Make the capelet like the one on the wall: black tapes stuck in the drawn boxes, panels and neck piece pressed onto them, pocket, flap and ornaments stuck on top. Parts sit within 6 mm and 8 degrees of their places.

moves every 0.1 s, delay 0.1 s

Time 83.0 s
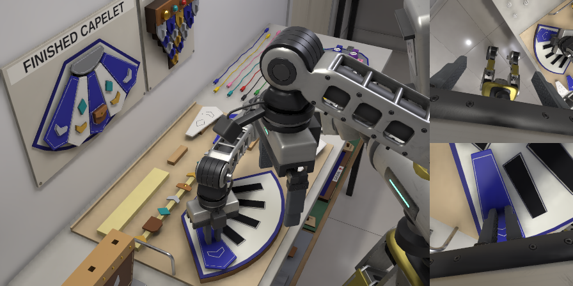C539 R496736446500600500592500539013e527690511 L520630378500600500479500598110e581601349

R518493537500477500540
R525497549500469499540
R529498554500464499540
R533499556500462500523
R535500555500461500500
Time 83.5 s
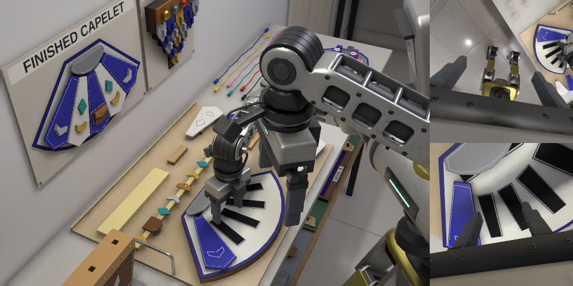C539 R508733470500600500560500580076e548681535 L520630378500600500479500598110e581601349

R536500554500461499500
R538500553500461499500
R540500552500461500500e569455517
R542499551500461500500
R544499549500461500500
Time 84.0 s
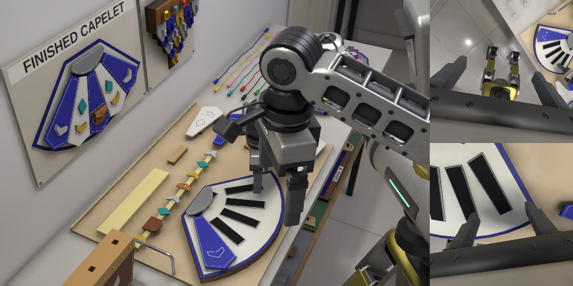C539 R530733498500600499491501600076e584658547 L520630378500600500479500598110e581601349

R545500548501461500500
R546500545501462499500
R546499542500463499500e557472475
R543500538500466500500e550481474
R539502532500470500500e539486476
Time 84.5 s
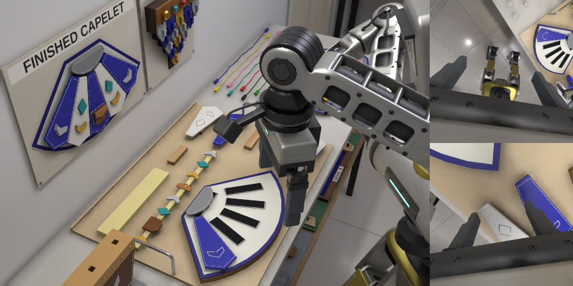C539 R555733523500600500428501570076e617640535 L520630378500600500479500598110e581601349

R529503522500479500500
R516504514500487500500
R507503507501493499500
hold
hold
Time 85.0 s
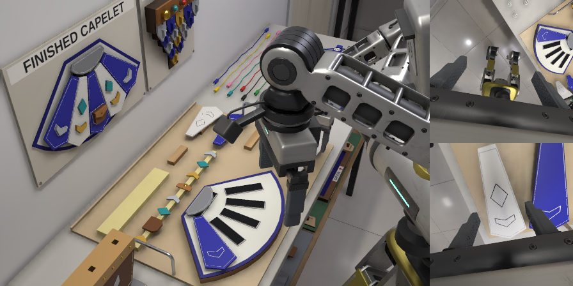C539 R566735531500600500412500547076e624637530 L520630378500600500479500598110e581601349

hold
R499506499
R499511499500501500500
R499512499
R499510500
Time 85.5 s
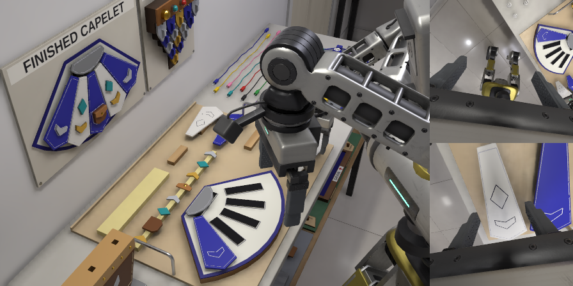C539 R566738531501600500412501547076e622639532 L520630378500600500479500598110e581601349

R500507500
R500503500
R500501500
R500500500500500500470
hold
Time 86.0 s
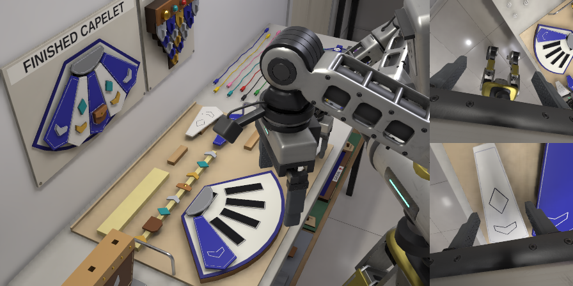C539 R565740531501600500412500547075e621639533 L520630378500600500479500598110e581601349

hold
hold
hold
hold
hold
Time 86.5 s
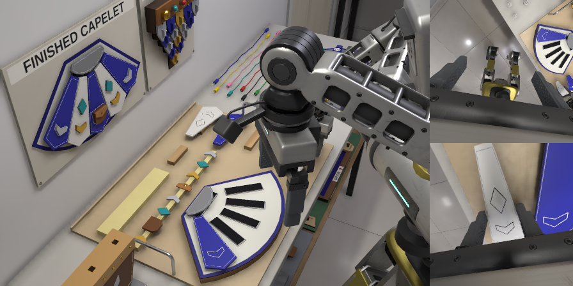C539 R565740531501600500412501547050e621639533 L520630378500600500479500598110e581601349

R499494500500500500495
R497487498500502500500
R487483490500509500500
R474482481499517500500e487505509
R463488471499525499500e471512519
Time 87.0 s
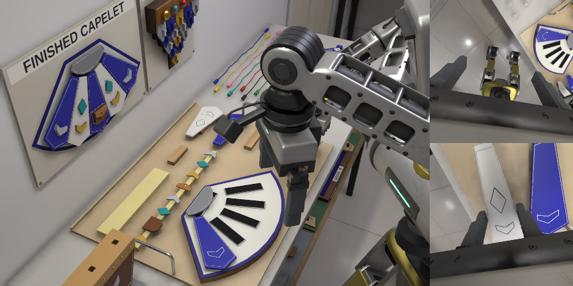C539 R559733527501600500419501559049e619639534 L520630378500600500479500598110e581601349

R457494464499530499500e456519525
R457498460499533499500e448524524
R458500458499534499500e443529520
R460501456499534500500e443534515
R461500454498534500500
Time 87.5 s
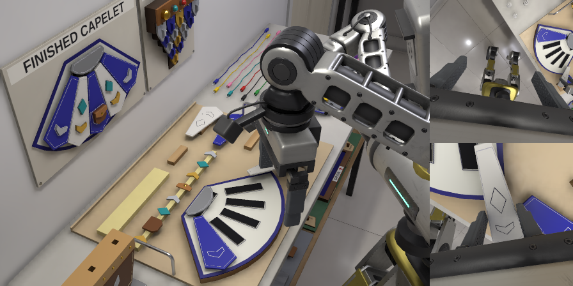C539 R536732505502600497467503594049e591653546 L520630378500600500479500598110e581601349

R463500451498534500500
R466501450498534500500
R469501448498534501500
R471500447499534501500
R473500446499534501500
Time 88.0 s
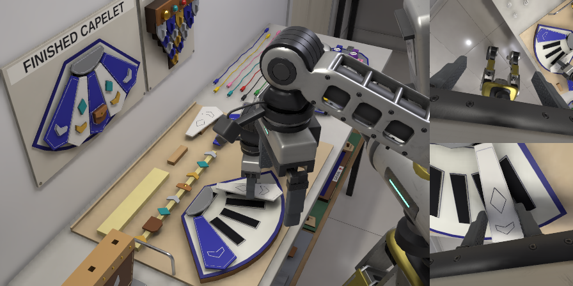C539 R518732477499600494530506595049e558675541 L520630378500600500479500598110e581601349

R475501446498533501500
R480502449498530501500e456523464
R485503456499525501500
R490504470499517501500
R495505483499510500500
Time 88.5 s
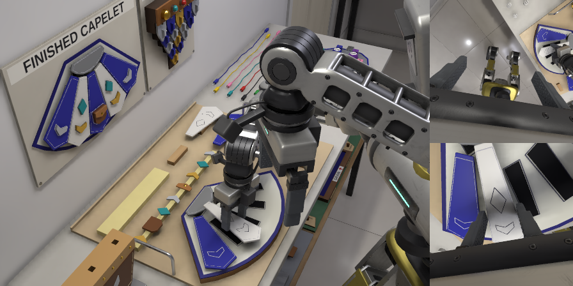C539 R507733453494600494571509569049e536688523 L520630377500600500479500598110e581601349

R498503493499505500500
R500501498
hold
hold
R500503501
R501506500
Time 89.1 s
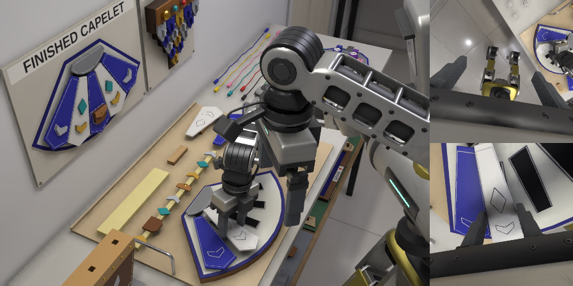C539 R507734451494600493574509566049e535689522 L520630378500600500479500598110e581601349

R501507500
R501506500
R500504500
R500502500500500500516
hold
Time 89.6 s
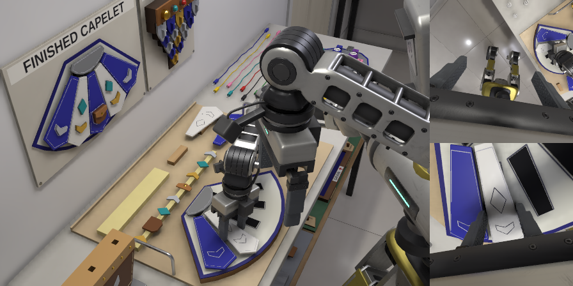C539 R507737451494600493574509566050e536690522 L520630378500600500479500598110e581601349

hold
hold
R499499500
R498497502504500497500
R497496503507500493500
R497497502505499495500
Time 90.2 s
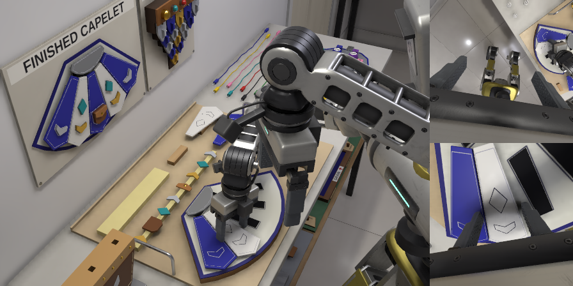C539 R507737452497600497575504566065e533690520 L520630378500600500479500598110e581601349

R499498501502499498460
R501500501501500500460
R500501500500501500460
R500503500500500500486
R500504500
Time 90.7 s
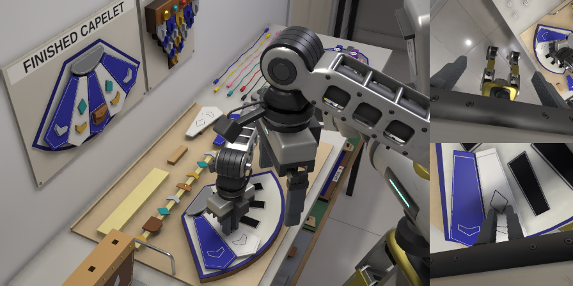C539 R506736452501600500575499567012e533690519 L520630378500600500479500598110e581601349

R500503500
R500502500
R500502500
R501502501
hold
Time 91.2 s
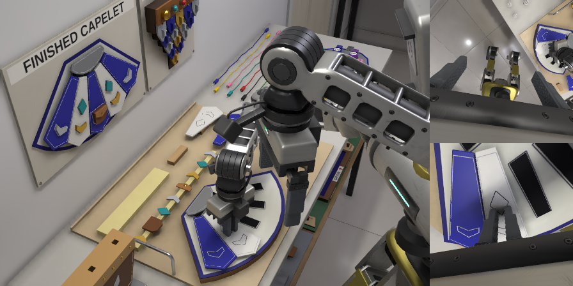C539 R506737452500600500574500567013e533690519 L520630378500600500479500598110e581601349

R502502501
R502502502
hold
R503502502
R503502503
hold
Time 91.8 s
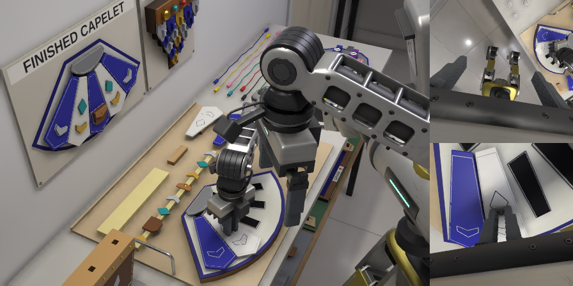C539 R507737452500600500574500567012e533690519 L520630378500600500479500598110e581601349

R502502502
R502502502
R503502503
hold
R502502503
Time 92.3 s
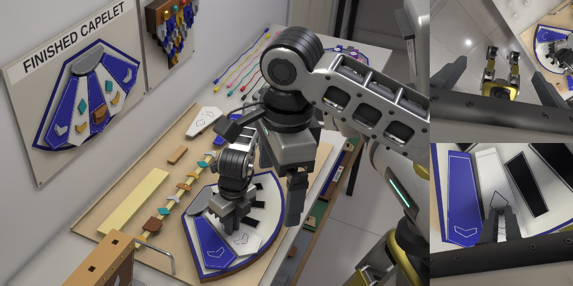C539 R507737453500600500574500567012e534690520 L520630378500600500479500598110e581601349

hold
hold
hold
R502499502
R502497502
R499497500500501500500
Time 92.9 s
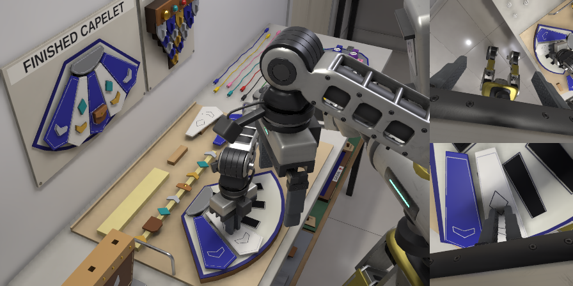C539 R508737454500600500574500567012e534689520 L520630378500600500479500598110e581601349

R498499499
R499502499
R500503499
R500503500
R500503500
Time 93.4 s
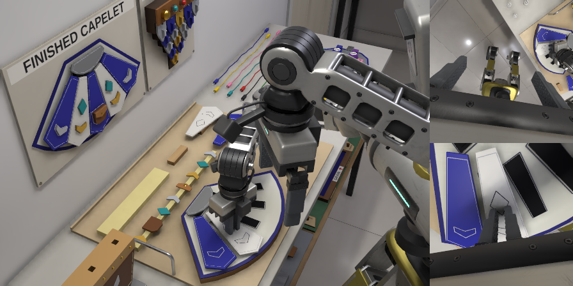C539 R508737453500600500575500566012e534690520 L520630378500600500479500598110e581601349

R499504500
hold
R499503499
hold
R498503499
hold
R497503498
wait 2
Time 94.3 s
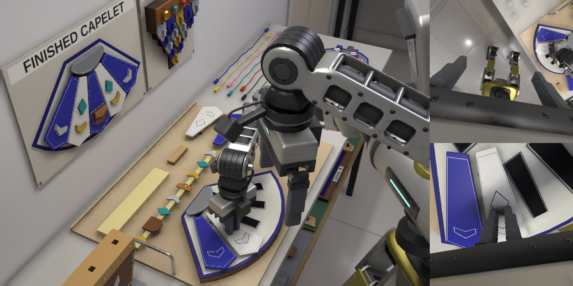C539 R507737453500600501575499566012e533690519 L520630378500600500479500598110e581601349

R498503498
R497503498
R497503498
R497503498
hold
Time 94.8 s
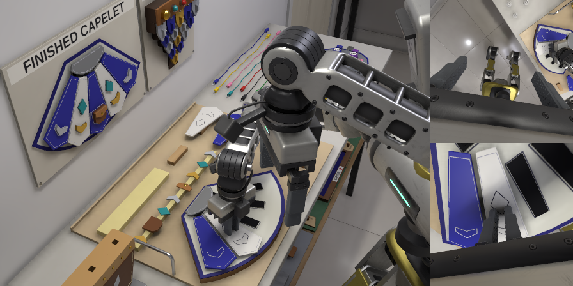C539 R507737453501600501575499566012e533690519 L520630378500600500479500598110e581601349

R497503498
hold
R498503498
R498503498
R497503498
R497503497
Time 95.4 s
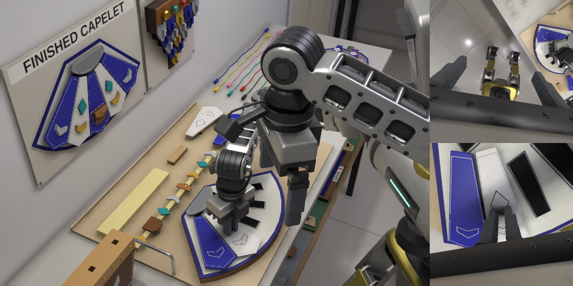C539 R506737452501600501575499566012e533690518 L520630378500600500479500598110e581601349

hold
hold
R497503497
hold
hold
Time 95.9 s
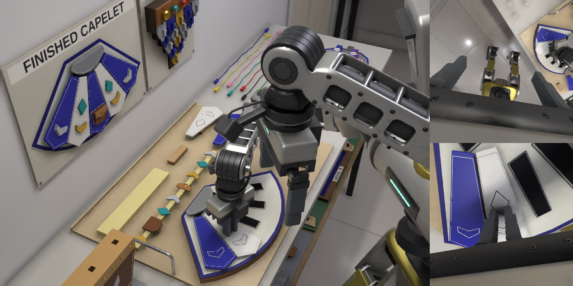C539 R506737452501600501575499566012e532690518 L520630378500600500479500598110e581601349

R498504498
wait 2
R498498500499499500500
R498493505499497500500
R499492523500489500500
R501493540500479501540
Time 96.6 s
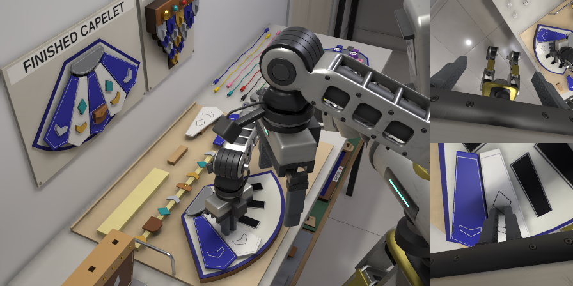C539 R505735454501600500572499570012e534688521 L520630377500600500479500598110e581601349

R502497553499473501540
R502500561499469500540
R501500563500468500530
R501500563500467500500
R502501563500467500500
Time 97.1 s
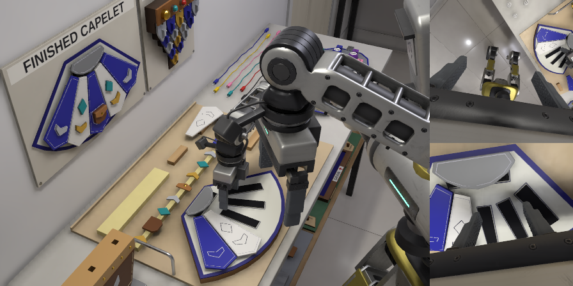C539 R506734485500600500526501597075e557676540 L520630378500600500479500598110e581601349

R502501563500467500500
R501501563500467500500
R501500563500467500500
R502500563500467500500
R502501564500467501500e519489503
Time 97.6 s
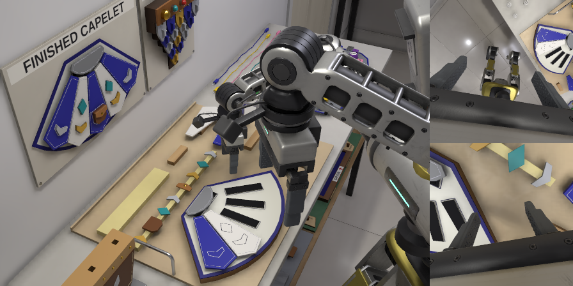C539 R507734520500600499465501594075e574663546 L520630378500600500479500598110e581601349

R501501564500467501500
R501501562501467500500
R502502556501470500500
R502503547500475500500
R501505533500482500500
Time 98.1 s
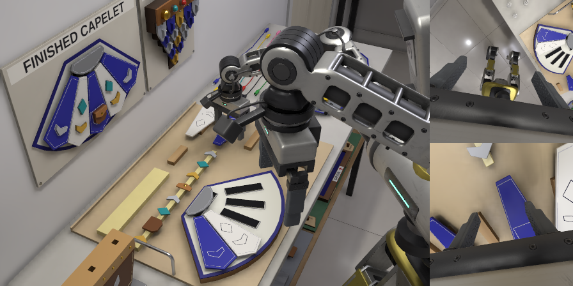C539 R509735553500600499420501560075e578662546 L520630378500600500479500598110e581602349

R500506519501489500500
R500504508
hold
hold
hold
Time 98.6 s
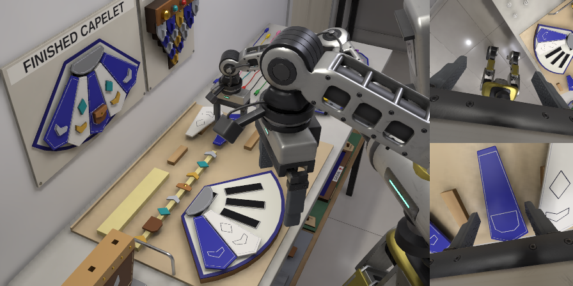C539 R509737560500600499412501548075e577662546 L520630378500600500479500598110e581602349

hold
R500503501500499500500
R500506502
R500507502
R500506501501500501500
R499504501
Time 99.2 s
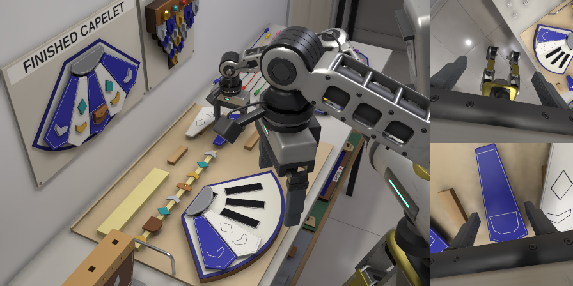C539 R509739561500600499412500547075e576663546 L520630378500600500479500598110e581602349

R500502500
hold
R500500500500500500470
hold
hold
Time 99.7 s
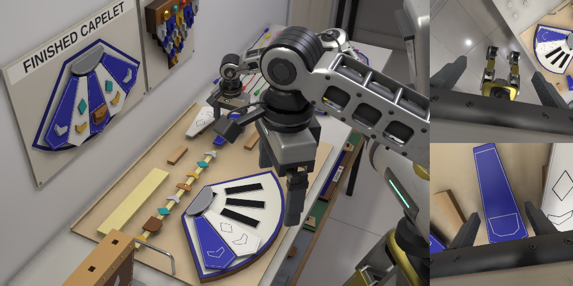C539 R509740561500600500412499547060e576663546 L520630378500600500479500598110e581602349

hold
hold
hold
hold
R500493499
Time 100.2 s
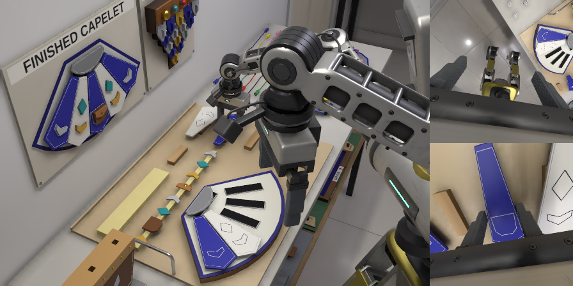C539 R509740561500600500412499547049e576663546 L520630378500600500479500598110e581602349

R500486496500502500495
R502481481500509499500
R504481463499517499500
R505487448499524499500
R506494438499529499500e505501501
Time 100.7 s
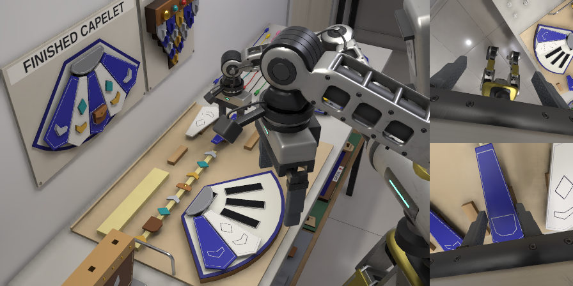C539 R510732546500600500425500566048e580659547 L520630378500600500479500598110e581602349

R507499433498531499500
R506500432498531499500
R506501433498531499500
R506501433498532499500
R506501433498532499500
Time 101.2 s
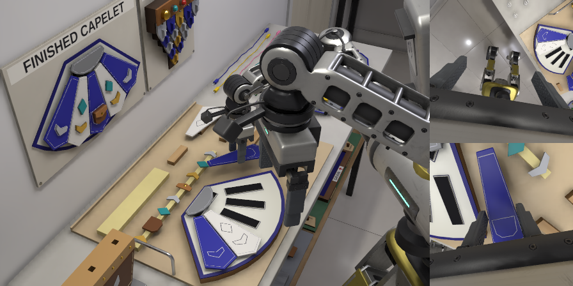C539 R513731509501600497474503597048e575664546 L520630378500600500479500598110e581601349

R506500433498532500500
R506500433498532500500
R506500435498531500500
R505501441498528500500
R504503449499524500500
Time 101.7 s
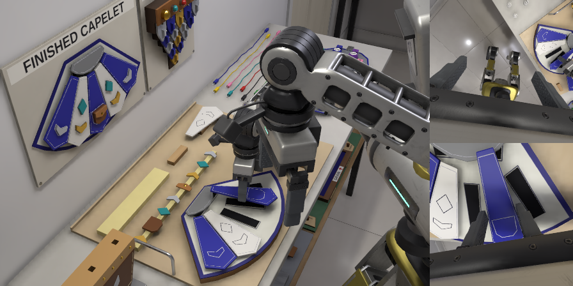C539 R516732474498600494530506595048e554678539 L520630378500600500479500598110e581601349

R503505465499517500500
R501506480499510500500
R501504492499505500500
R500501498
hold
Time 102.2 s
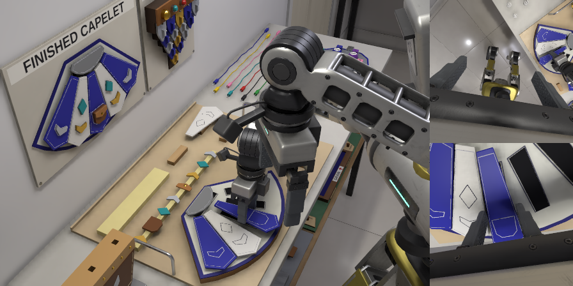C539 R517734463496600494547507588048e546684533 L520630378500600500479500598110e581601349

hold
R499502501
R498504501
R497506501499500500500
R497507501
R498506501499501500500
